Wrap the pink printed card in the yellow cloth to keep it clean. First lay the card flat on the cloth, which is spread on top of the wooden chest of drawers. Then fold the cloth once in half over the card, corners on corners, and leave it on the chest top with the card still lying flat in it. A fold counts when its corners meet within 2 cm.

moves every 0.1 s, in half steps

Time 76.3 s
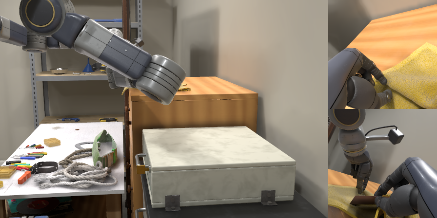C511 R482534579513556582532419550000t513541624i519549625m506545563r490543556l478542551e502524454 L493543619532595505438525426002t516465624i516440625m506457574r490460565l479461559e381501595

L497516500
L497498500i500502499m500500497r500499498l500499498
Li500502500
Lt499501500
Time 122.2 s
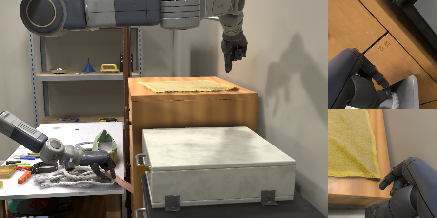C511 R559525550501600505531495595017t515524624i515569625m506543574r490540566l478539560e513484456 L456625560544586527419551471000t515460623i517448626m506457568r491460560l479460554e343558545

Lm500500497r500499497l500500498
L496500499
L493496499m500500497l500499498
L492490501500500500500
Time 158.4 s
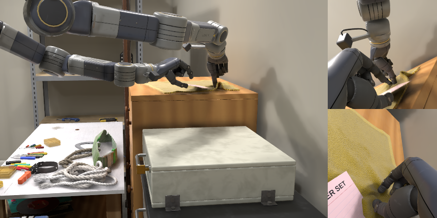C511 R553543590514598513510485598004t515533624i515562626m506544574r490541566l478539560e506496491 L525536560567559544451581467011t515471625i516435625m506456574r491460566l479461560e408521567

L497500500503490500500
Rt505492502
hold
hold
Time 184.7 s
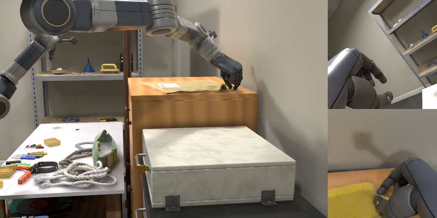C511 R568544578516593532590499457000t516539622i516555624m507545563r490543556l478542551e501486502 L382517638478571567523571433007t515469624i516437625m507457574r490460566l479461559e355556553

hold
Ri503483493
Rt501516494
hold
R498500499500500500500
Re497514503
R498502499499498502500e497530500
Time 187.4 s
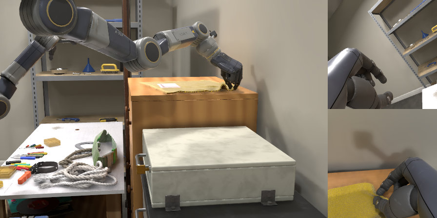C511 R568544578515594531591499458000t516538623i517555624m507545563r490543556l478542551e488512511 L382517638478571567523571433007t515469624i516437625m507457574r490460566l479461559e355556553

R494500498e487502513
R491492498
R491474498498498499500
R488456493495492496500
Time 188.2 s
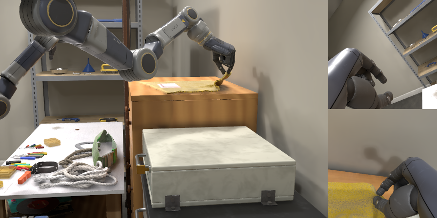C511 R561530574517595525596489475000t517539623i516555624m507545563r490543556l478542551e485519510 L382518638478571567523571433007t515469624i516437625m507457574r490460566l479461559e355557553

R448450475484466485500
R439464476484464482500
R431478474484460479500
R423484473485458475500
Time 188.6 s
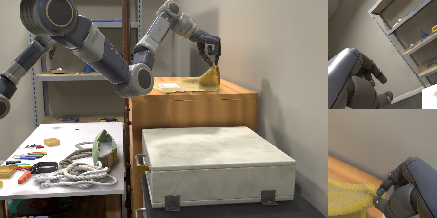C511 R548521569525595519596474504000t517539623i516555624m507545563r490543556l478542551e482530503 L382518638478571567523571433007t515469624i516437625m507457574r490460566l479461559e355556553

R421488474488458474500
R423494473490460474500
R428500474493462474500
R434514477496466476500
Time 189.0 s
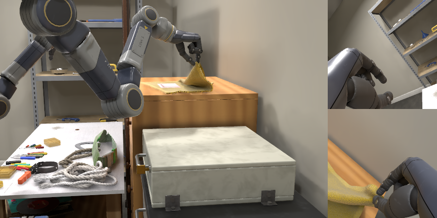C511 R532520564538590521583456535000t518539623i516555624m507545563r490543556l478542551e476543492 L382518638478571567523571433007t515469624i516437625m507457574r490460566l479461559e355556553

R441530477499472479500
R448540478501476480500
R451544481501476483500i503482492
R454546480503476484500
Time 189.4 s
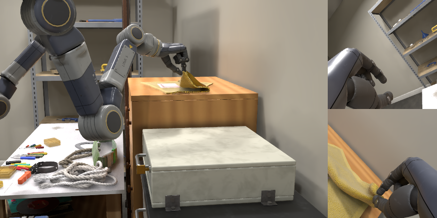C511 R519529559547582531564444552000t518539623i516555624m507545563r490543556l478542551e463555477 L382518638478571567523571433007t515469624i516437625m507457574r490460566l479461559e355556553

R456546482504478485500
R463538485505482488500
R473524488502488491500
R485514493501494496500
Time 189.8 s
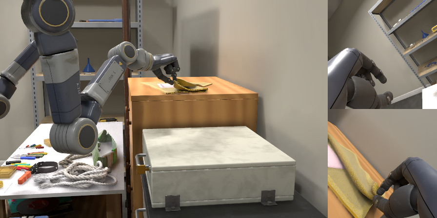C511 R512536557550578538553438557000t518540623i516555624m507545563r490543556l478542551e448561465 L382518638478571567523571433007t515469624i516437625m507457574r490460566l479461559e356556553

R494506498501498498500
hold
hold
hold
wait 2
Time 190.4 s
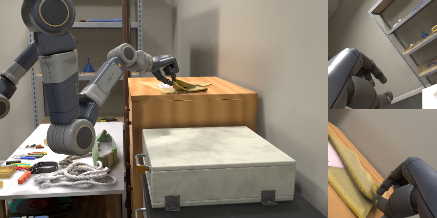C511 R511537557550577539553437557000t518540623i516555624m507545563r490543556l478542551e447561464 L382518638478571567523571433007t515469624i516437625m507457574r490460566l479461559e356556553

R498506499
R497516497500502500500
R496526499500504500500
R496528502
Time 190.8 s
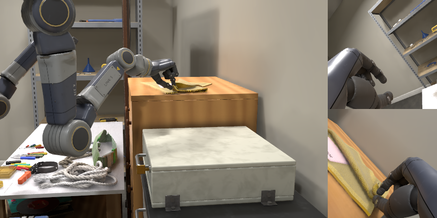C511 R511541557551577538553437557000t518540623i516555624m507545563r490543556l478542551e445561463 L382518638478571567523571433007t515469624i516437625m507457574r490460566l479461559e356556553

R499518502500502500500t499512496i503486495m500500502r500499502l500499501
Rt497500500i500498499m500499505r500499503l501498505
R503498500t497493501i499506500m500497508r500498508l501497506
R503498503t496492501i498507500m499499508r500499505l501498507
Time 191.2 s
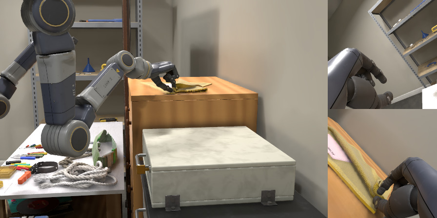C511 R511542557551577538554437556000t517538623i516557624m507543568r490542560l479540555e444561463 L382518638478571567523571433007t515469624i516437625m507457574r490460566l479461559e356556553

R503496503t497487501i498511501
R503496500t498489501i499507501m500501503r500500502l500500502
R500496497t498485501i499507501m500500502l500500501
R498492493t499487501i500503500r500500502
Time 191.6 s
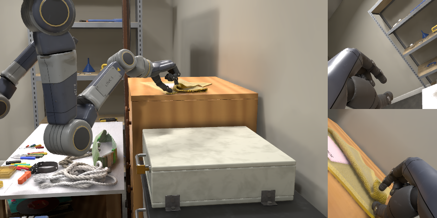C511 R512541558551577538554437556013t515528624i515568626m506543574r490541564l479539559e445561463 L382518638478571567523571433007t515469624i516437625m507457574r490460566l479461559e356556553

R489486485t499486501i500502500
R481478479r500499501
R479466478t500493500i500501500r500499501
R486456483t501500500
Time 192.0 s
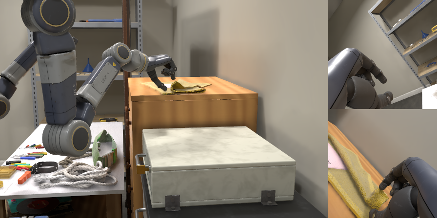C511 R509536555551577538554437556025t514516625i515569626m506543574r490540565l479539559e444561463 L382518638478571567523571433007t515469624i516437625m507457574r490460566l479461559e356556553

R500454503501502506500t501506500i500501500
R518460525500502513500t501504500i500498500
R539472550499504523500t501505500i500501500e598468567
R554484570502506530500t500502500i500503500
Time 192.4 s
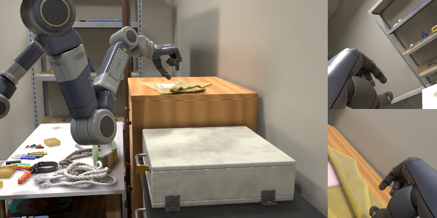C511 R514528562542583536563445555020t515521625i515569626m506543574r490540566l479539559e459557474 L382518638478571567523571433007t515469624i516437625m507457574r490460566l479461559e356556553

R560488578503506534500i500503500
R559488577505508535500t500499500i500502500
R560488575508510535500
R557492575509510533500
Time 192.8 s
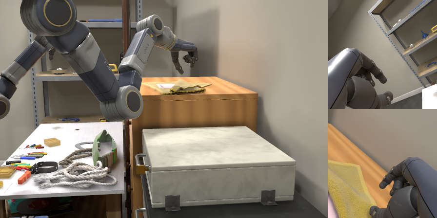C511 R527526580520590538579462548021t515521625i515572626m506543574r490540566l479539559e475545490 L382518638478571567523571433007t515469624i516437625m507457574r490460566l479461559e355556553

R556504574512512533500
R554518570513514534500
R552524569516516534500
R551526567517516532500
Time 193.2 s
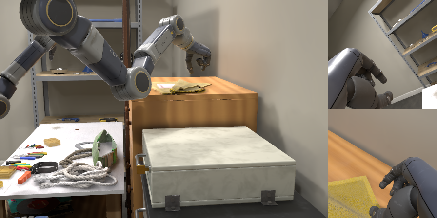C511 R538530596501589545591481536021t515521625i515572626m506543574r490540566l479539559e480532502 L382518638478571567523571433007t515469624i516437625m507457574r490460566l479461559e355556553

R552530566520518532500
R549530563520520529500
R538524552517516524500
R528518536513512516500
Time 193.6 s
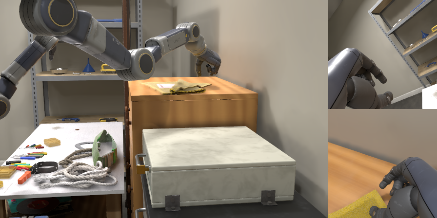C511 R546535609489582556597496524021t515521625i515572626m506543574r490540566l479539559e483519512 L382518638478571567523571433007t515469624i516437625m507457574r490460566l479461559e355556553

R514510517509508508500
R503504503
hold
hold
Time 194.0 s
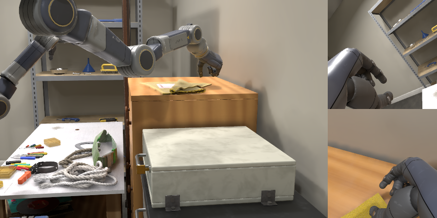C511 R548536611489580559598498521021t515521625i515572626m506543574r490540566l479539559e483517513 L382518638478571567523571433007t515469624i516437625m507457574r490460566l479461559e355556553

hold
hold
R498500496
R499500494
hold
